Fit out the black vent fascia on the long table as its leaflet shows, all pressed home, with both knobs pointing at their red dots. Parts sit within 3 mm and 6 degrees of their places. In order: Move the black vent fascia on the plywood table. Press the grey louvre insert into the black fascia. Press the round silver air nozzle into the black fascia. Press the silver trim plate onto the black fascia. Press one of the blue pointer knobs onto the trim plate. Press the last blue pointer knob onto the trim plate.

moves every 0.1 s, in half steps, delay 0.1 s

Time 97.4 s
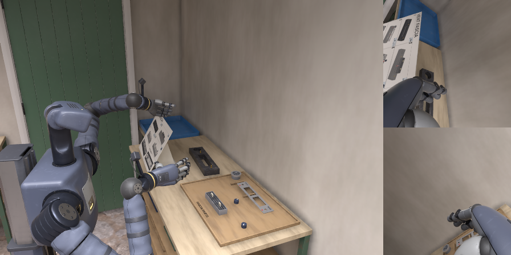C520 R480627503507514599599489495096t515488623i521606624m504606625r487607622l472604602e461695420 L475604611597521514522460411096t515512623i521394624m504394625r487393622l472396602e370612618

hold
R500496500 L500496500
R500486500e500486500 L500486500e500486500
R500474500e498474499 L500474500e500474500
R498462499e500464500 L498462499e500464500
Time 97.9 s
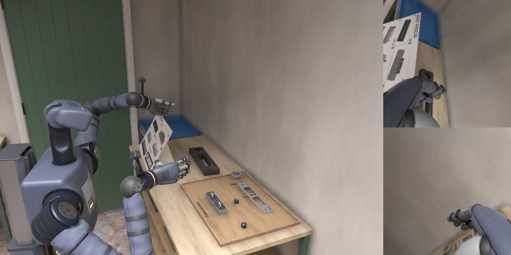C520 R481625503507514599599489495096t515488623i521606624m504606625r487607622l472604602e461694421 L475602611597521514522460411096t515512623i521394624m504394625r487393622l472396602e370610618

R498454499e505456503 L498452499e499456497
R500450500e507452504 L500450500e499452497
R500454500e505454503 L500454500e499454497
R500460500e500460500 L500460500e500460500
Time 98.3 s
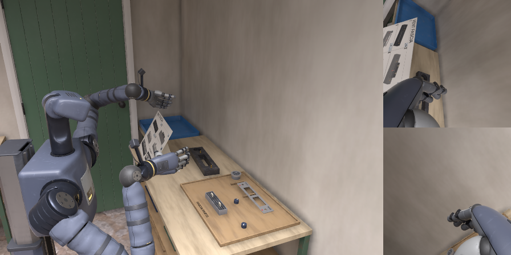C520 R480614503507514599599488495096t515488623i521606624m504606625r487607622l472604602e462684421 L475591611597521514522460411096t515512623i521394624m504394625r487393622l472396602e370601618

R500462500e497462498 L500462500e500462500
R500458500e500458500 L500458500e500458500
R500458500e500458500 L498458499e500458500
R500460500e498460499 L499460497e500460500
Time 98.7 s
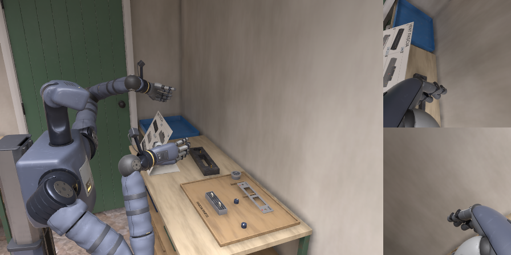C520 R480605503506514599599489495096t515488623i521606624m504606625r487607622l472604602e462675421 L475582611597521514522460411096t515512623i521394624m504394625r487393622l472396602e370592618

R500460500e500460500 L500458500e500460500
R499460497e500460500 L500460500e500460500
R499462497e498462499 L500462500e500462500
R500462500e498462499 L500464500e500462500
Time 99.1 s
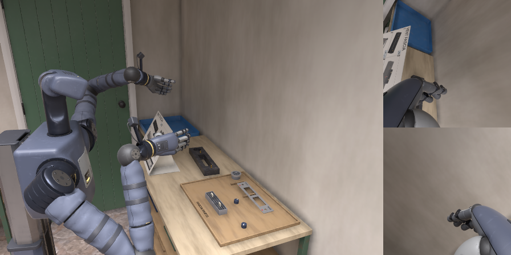C520 R480596503507514599599489495096t515488623i521606624m504606625r487607622l472604602e462666421 L475573611597521514522460411096t515512623i521394624m504394625r487393622l472396602e370582618

R500462500e498462499 L500462500e502462501
R500468500e493466496 L500466500e501466503
R500478500e490478494 L500478500e502476504
hold
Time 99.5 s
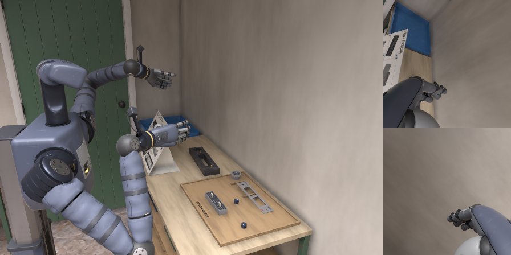C520 R481589503507514599599489495096t515488623i521606624m504606625r487607622l472604602e461658421 L475566611597521514522460411096t515512623i521394624m504394625r487393622l472396602e370574618

hold
hold
hold
hold
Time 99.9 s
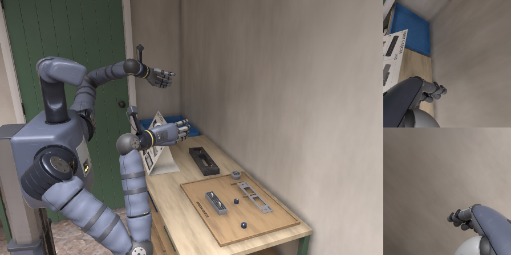C520 R481588503506514599599489495096t515488623i521606624m504606625r487607622l472604602e460657420 L475565611597521514522460411096t515512623i521394624m504394625r487393622l472396602e370573618

B501500499
B506500490
B514500474
L509502496 B523499457
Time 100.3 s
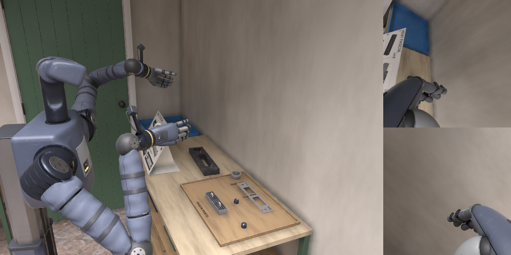C520 R482588501509514599599488493096t515488623i521606624m504606625r487607622l472604602e461657420 L478565610597520512520460411096t515512623i521394624m504394625r487393622l472396602e373573619

R512504495 B531498444
B535498438
L507498495 B535498439
R497498497 B532498444
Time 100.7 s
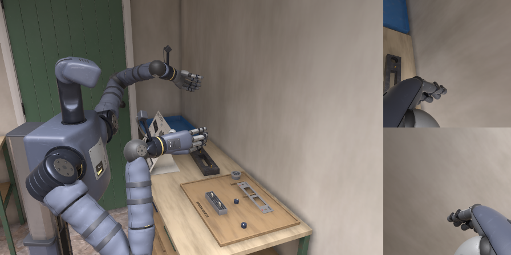C520 R499589483525514596596489476096t515488623i521606624m504606625r487607622l472604602e462657407 L514566590598521495504460408096t515512623i521394624m504394625r487393622l472396602e407573618

R492496499 B526499455
B517499471
L492498506 B507500487
R492496508 L490498508
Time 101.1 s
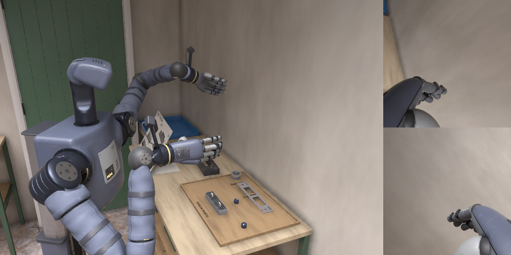C520 R508589468537514592593489464096t515488623i521606624m504606625r487607622l472604602e462657396 L536565572596521484493460409096t515512623i521394624m504394625r487393622l472396602e437572612

R492496508
hold
hold
hold
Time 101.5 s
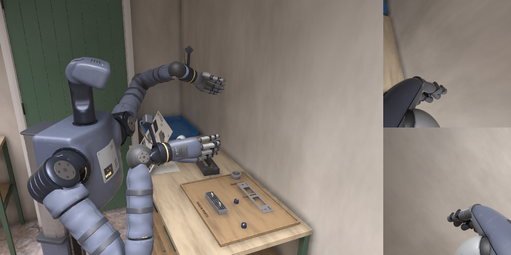C520 R506588470537514592593488465096t515488623i521606624m504606625r487607622l472604602e462657397 L534565574596521484493460409096t515512623i521394624m504394625r487393622l472396602e437573613

hold
hold
hold
E509506
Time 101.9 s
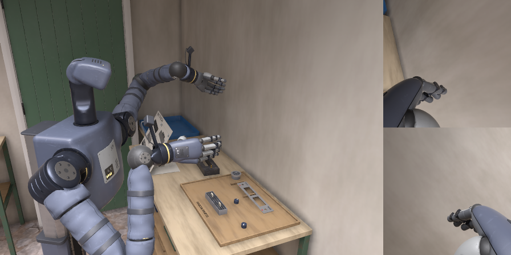C520 R507588469537514592593489465096t515488623i521606624m504606625r487607622l472604602e462657397 L534565574596521484493460409096t515512623i521394624m504394625r487393622l472396602e438573613

E533523
E564544
E589561
E595565
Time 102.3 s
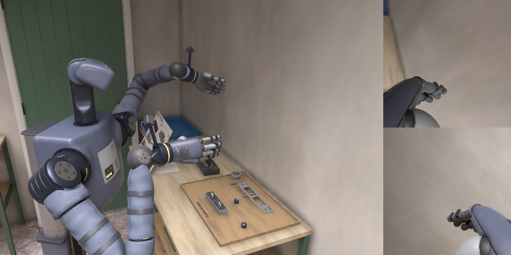C520 R507588469537514592593489465096t515488623i521606624m504606625r487607622l472604602e462657397 L535565573596521484493460409096t515512623i521394624m504394625r487393622l472396602e438573613

E579554
E549533
hold
hold
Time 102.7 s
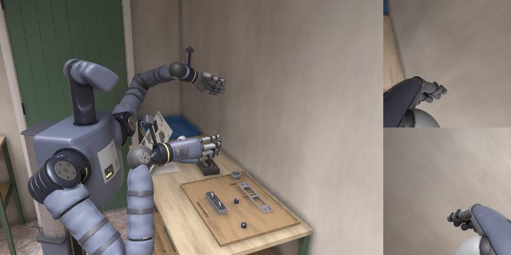C520 R507588469537514592593489465096t515488623i521606624m504606625r487607622l472604602e462657397 L534565574596521484493460409096t515512623i521394624m504394625r487393622l472396602e438573613

hold
hold
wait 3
Lr500504501
Li501500500m501500500r500524499l501512505
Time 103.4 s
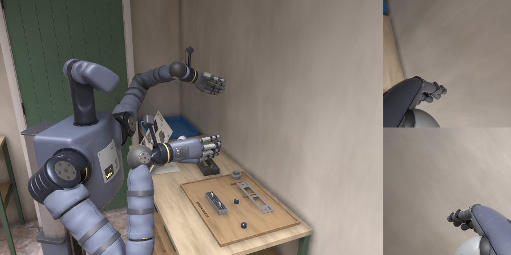C520 R507588469537514592593489465096t515488623i521606624m504606625r487607622l472604602e462657397 L535565574596521484493460409096t515512623i521394624m504394625r487393622l472396602e438573613

Li502500500m502500500r501558481l504543504
Lr502560455l507563481
Li502500500r503540449l506551455
Lr502512463l503523457
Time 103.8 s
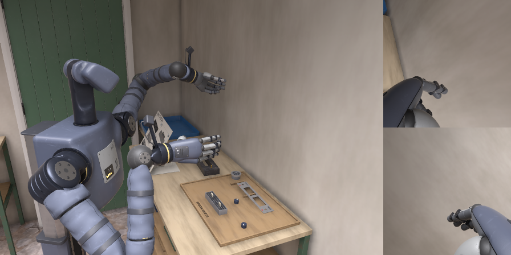C520 R507588469537514592593489465096t515488623i521606624m504606625r487607622l472604602e462657397 L535565574596521484493460409096t515512623i523394624m506394625r489456592l477450598e438573613

Ll500502474
Ll500499492
Lr500500498l501500496
L501500499499502499500
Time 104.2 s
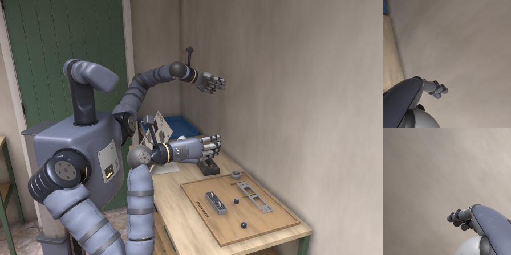C520 R507588469537514592593489465096t515488623i521606624m504606625r487607622l472604602e462657397 L535565574596521484493460409096t515512623i524395624m506394625r490460567l478461561e438573613

L504502496496504499500
L508504491493506499500
L512504487487510499500
L514504483483516498500e502520507
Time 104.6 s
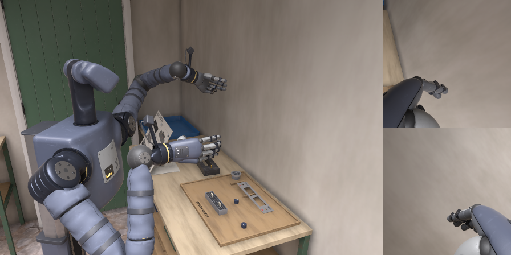C520 R507588469537514592593489465096t515488623i521606624m504606625r487607622l472604602e462657397 L536566572596519479489456411096t515512623i524395624m506394625r490460566l479461560e438574613

L515504478480518495500e502524507
L518502475477520492500e507530507
L520500470473524494500e509534508
L519494466467528491500e509540508
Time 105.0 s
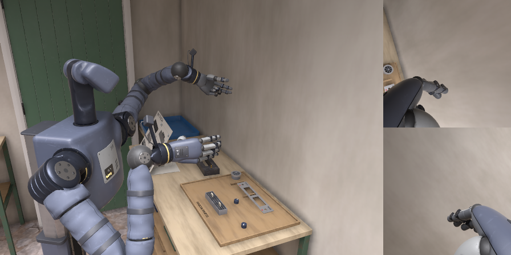C520 R507588469537514592593489465096t515488623i521606624m504606625r487607622l472604602e462657397 L540566566592510463475443422096t515512623i524395624m506394625r490460566l479461560e439579614

L519488463464530488500e512546508
L516482463461530485500e514552508
L515474464456532483500e514552505
L510462466451534479500e518558504
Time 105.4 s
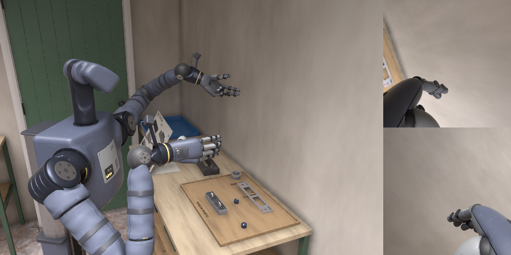C520 R507588469537514592593489465096t515488623i521606624m504606625r487607622l472604602e462657397 L543562557582488443454428449096t515512623i524395624m506394625r490460566l479461560e441588616

L506454470448532476500e523564499
L504446479444532475500e525566497
L500438492438532472500e525568494
L495430509436530469500
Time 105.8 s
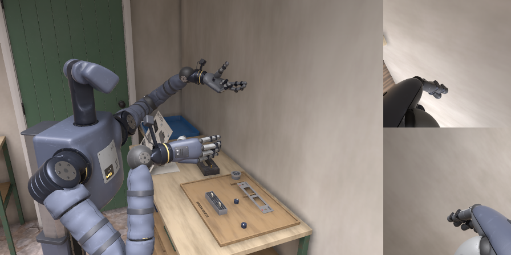C520 R507588469537514592593489465096t515488623i521606624m504606625r487607622l472604602e462657397 L544549552560449439432427494096t515512623i524395624m506394625r490460566l479461560e445601616

L491430524431528468500e531570485
L490432543427526467500e532570481
L489440564424522467500e535570475
L489452581421518467500e536570471
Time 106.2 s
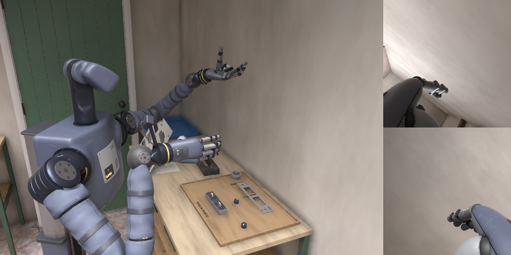C520 R507588469537514592593489465096t515488623i521606624m504606625r487607622l472604602e462657397 L541532560532411468420457542096t515512623i524395624m506394625r490460566l479461560e452615613

L493468598419516467500e539566465
L497488610416512470500e541562459
L503514619413508473500e540560455
L510540623412504477500e540556452
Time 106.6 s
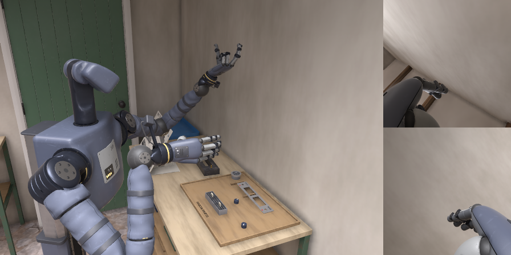C520 R507588469537514592593489465096t515488623i521606624m504606625r487607622l472604602e462657397 L538527585507404526422511562096t515512623i524395624m506394625r490460566l479461560e460629606

L517566618412502480500e541552448
L525594610410498484500e540548444
L532618600409498488500e540544441
L538644585408498492500e535542440
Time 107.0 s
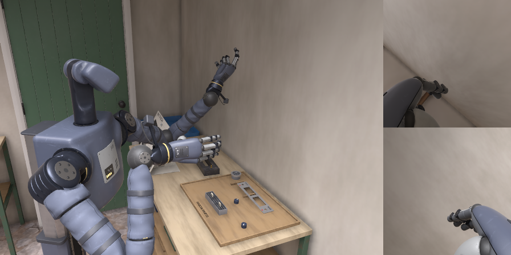C520 R507588469537514592593489465096t515488623i521606624m504606625r487607622l472604602e462657397 L542545613495441581428558538096t515512623i524395624m506394625r490460566l479461560e469641595

L539666573404500494500e532536440
L538690564401500491500e525534444
L531716557395496486500e517532450
L517730552395488477500e507530457
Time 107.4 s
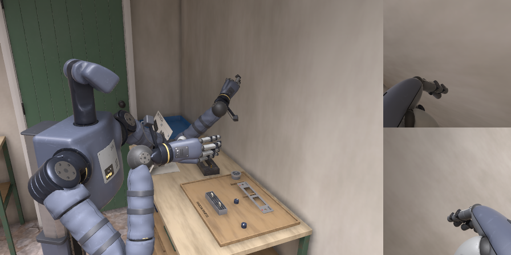C520 R507588469537514592593489465096t515488623i521606624m504606625r487607622l472604602e462657397 L550587630493511599433573487096t515512623i524395624m506394625r490460566l479461560e475649583

L498718545405480473500e498526470
L481690537420472471500e491522483
L471662530433468472500e488516492
L467638526444466472500e487514496
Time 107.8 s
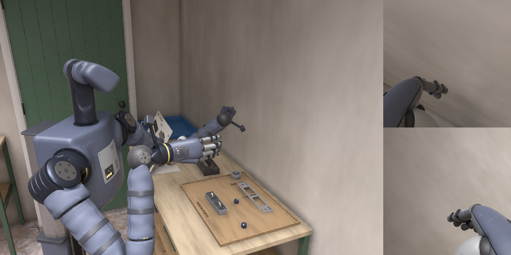C520 R507588469537514592593489465096t515488623i521606624m504606625r487607622l472604602e462657397 L548635638489572568455558432096t515512623i524395624m506394625r490460566l479461560e475655576

L464622521453464474500e487512499
L462606517460462478500e489510500
L461592515466462481500e487508502
L462582511473464482500e487508502
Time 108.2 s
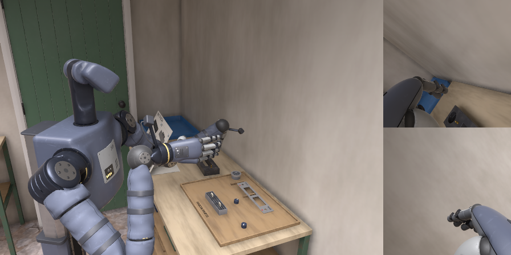C520 R507588469537514592593489465096t515488623i521606624m504606625r487607622l472604602e462657397 L540662641491593537488535407096t515512623i524395624m506394625r490460566l479461560e472658576

L463572509476468485500e487508502
L466560507480470489500e490506502
L472550504484472491500e492504503
L476540502487478493500e493504502
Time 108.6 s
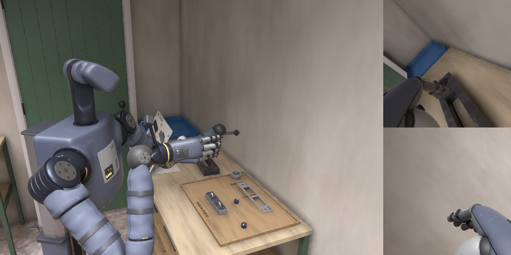C520 R507588469537514592593489465096t515488623i521606624m504606625r487607622l472604602e462657397 L533678642494598518514519403096t515512623i524395624m506394625r490460566l479461560e469660576

L479530502490482496500e494504500
L484524499493486496500e496502502
L492514500496492496500
L496506502499496499500
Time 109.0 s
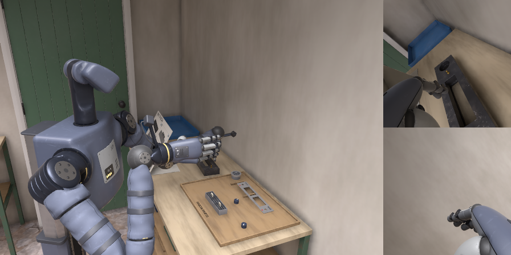C520 R507588469537514592593489465096t515488623i521606624m504606625r487607622l472604602e462657397 L529684642497599511527511404096t515512623i524395624m506394625r490460566l479461560e468661577

hold
hold
hold
L499514499t500492501i500511501m500508500
L499528499t500488501i500515501m500512500
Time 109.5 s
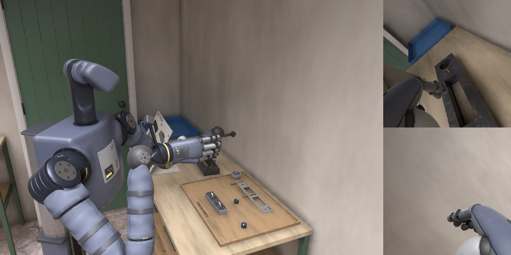C520 R507588469537514592593489465096t515488623i521606624m504606625r487607622l472604602e462657397 L529685642497599510528511405096t515512623i524395624m506394625r490460566l479461560e467661577

L499538499t500488501i500514500m500512500
L500542500t500495500i500504500m500510500
L500536500500502500500t500495500i500502500m500505500
L500522500i500502500m500501500
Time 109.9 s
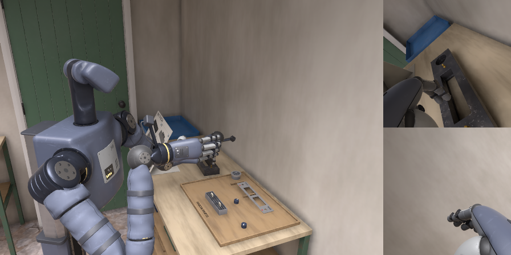C520 R507588469537514592593489465096t515488623i521606624m504606625r487607622l472604602e462657397 L528693642497599510528511405076t515500624i524410625m506407625r490460566l479461560e466663575

L500510500t500488501i499507500m500503500r500499498l500500499
Lt500496500i500501500m500502500r500499500l499500500
Lt500501500i500498500l500500501
Lt500504500r500500501l500500501
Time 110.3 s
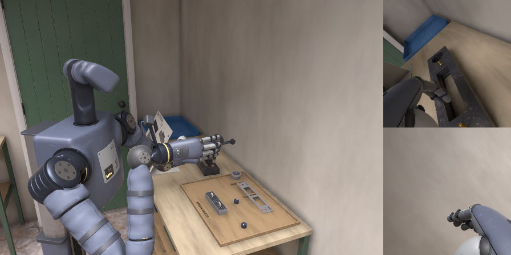C520 R507588469537514592593489465096t515488623i521606624m504606625r487607622l472604602e462657397 L528696642497599510528511404064t515492625i523414625m506411625r490460565l479461559e466663575

L499502499t500497500i500505500m501504500
L500512497t500496500i500505500m501505500
L501524499i500505500m500505500
L501532499t500497500i500505500m500505500
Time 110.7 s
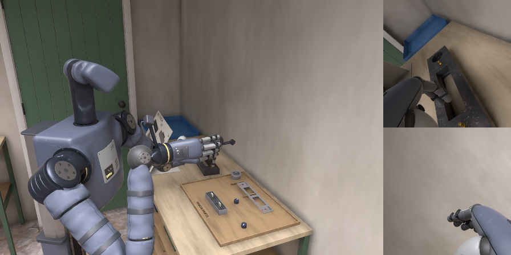C520 R507588469537514592593489465096t515488623i521606624m504606625r487607622l472604602e462657397 L528697641497599510528511404062t515492625i524415625m507414625r490459566l479461560e466663574

L500536497t500497500i500505500m500505500
L500532497t500496500i500505500m500505500
L500526500t500496500i500505500m500505500
L500518500t500496500i500505500m500505500
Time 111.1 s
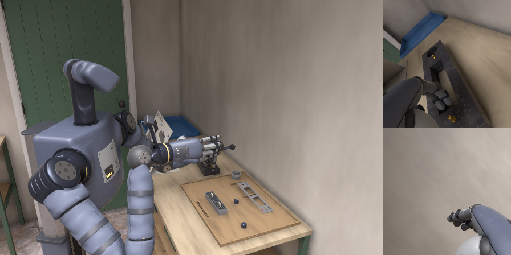C520 R507588469537514592593489465096t515488623i521606624m504606625r487607622l472604602e462657397 L529704641497599510528511404054t515489625i524420625m506420625r490459566l479461560e465664573

L501512499t500496500i501500500m499500500
Lt500492499i500503499m500504499r500500499l500500499
L499504499499500501500t502476496i499511498m500511497r500500497l500500497
L500502500t503462489i498520496m500520494l501500497
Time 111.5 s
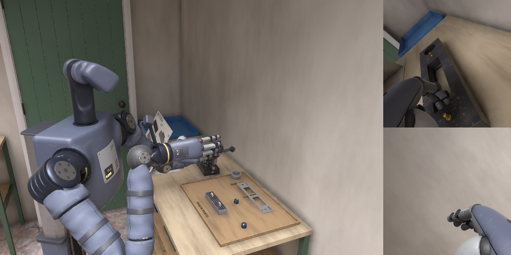C520 R506588469537514592593489465096t515488623i521606624m504606625r487607622l472604602e462657397 L529707641497599510528511404050t515486625i524421625m506421625r490460566l479461560e466664573

Lt504460487i498522495m499521493r500500497
Lt504458486i498524495m499523493r500500497l501499497
hold
Lr500500497
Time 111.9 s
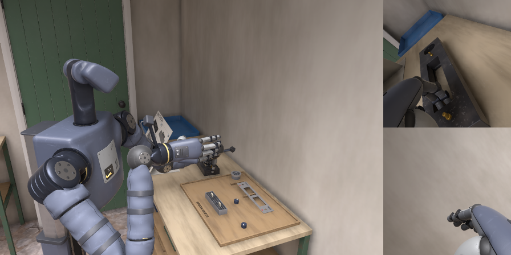C520 R506588469537514592593489465096t515488623i521606624m504606625r487607622l472604602e462657397 L529707641497599510528510404046t515484624i524423625m506423625r490460562l479461556e466664573

Lr500500497l500500498
L500496500
L499476499504502501500i497523494r500499497l500500498
L496454496507506501500
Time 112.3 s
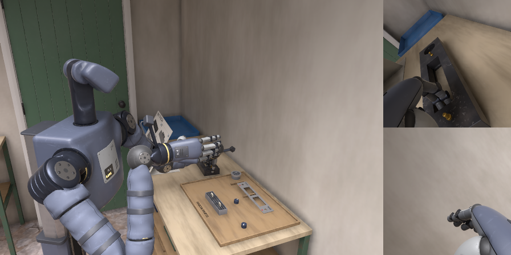C520 R507588469537514592593489465096t515488623i521606624m504606625r487607622l472604602e462657397 L529707641497599509528510404046t515484625i525423625m507423625r490460559l479460554e466664573

L481452491504524501500
L466462487503540500500r499499499l500499499
L457476487503548500500
L459486488503550500500e403524518
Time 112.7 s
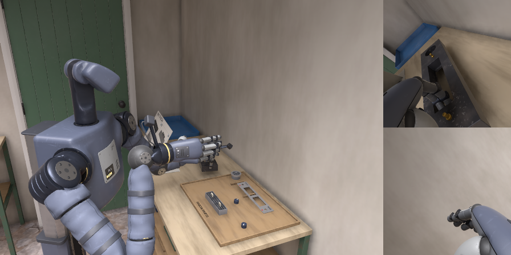C520 R507588469537514592593489465096t515488623i521606624m504606625r487607622l472604602e462657397 L525699639498599512511512401046t515484624i524423625m506423626r490459557l479460552e456669574

L460494487503548500500m499522492r500499499l500499499e404516519
L461496488503548500500
L460496487503548500500
L460496487501548499500
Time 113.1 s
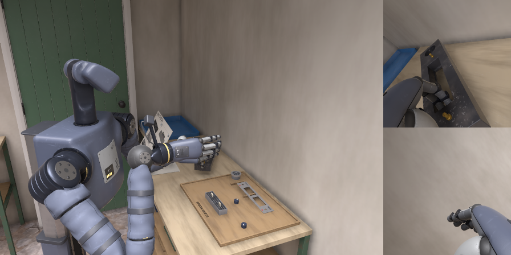C520 R507588469537514592593489465096t515488623i521606624m504606625r487607622l472604602e462657397 L516697636503599512473512404046t515484624i524423625m506423626r490458556l478458551e435673577

L459496486501548499500
L457498487501548499500
L457498487501548499500
L456496486503548497500e413464522
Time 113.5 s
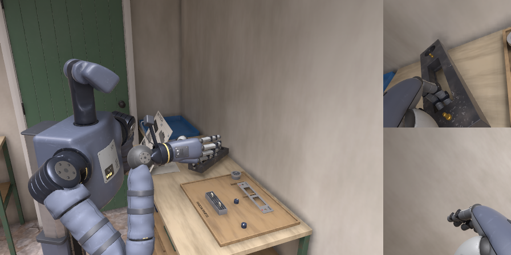C520 R507588469537514592593489465096t515488623i521606624m504606625r487607622l472604602e462657397 L507697633507599510440512421046t515484624i524423625m506423626r490457556l478458551e416671580

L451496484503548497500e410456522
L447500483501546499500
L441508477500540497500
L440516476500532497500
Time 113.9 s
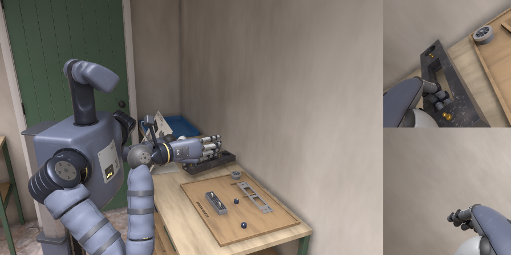C520 R507588469537514592593489465096t515488623i521606624m504606625r487607622l472604602e462657397 L497697629509599507415512448046t515484624i524423625m506423626r490457556l478458551e397661585

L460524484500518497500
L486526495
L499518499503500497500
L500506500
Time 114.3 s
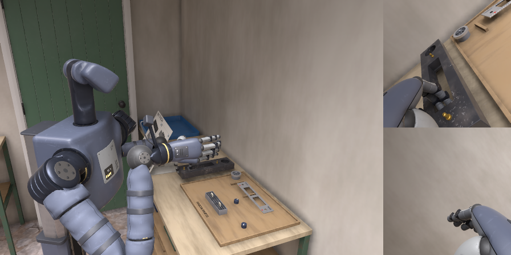C520 R506588469537514592593489465096t515488623i521606624m504606625r487607622l472604602e462657397 L489702626511599505408512462046t515484624i524423625m506423626r490457556l478458551e387656584

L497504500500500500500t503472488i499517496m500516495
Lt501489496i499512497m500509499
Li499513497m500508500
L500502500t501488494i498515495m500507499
